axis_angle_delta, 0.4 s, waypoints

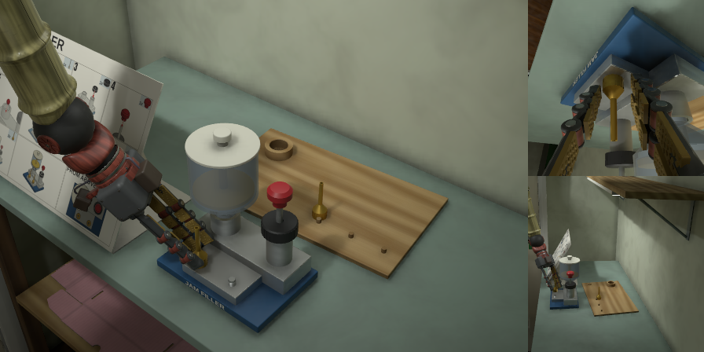R 614 15 68, 47 -36 -80, 61 80 0, 37. Camera 282 -687 810, 44 66 -62, 83 -55 0

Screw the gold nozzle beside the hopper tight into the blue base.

position: 0.1 -0.3 0.0; rotation: 0.02 0.00 1.00 23.3; gripper: 4.1
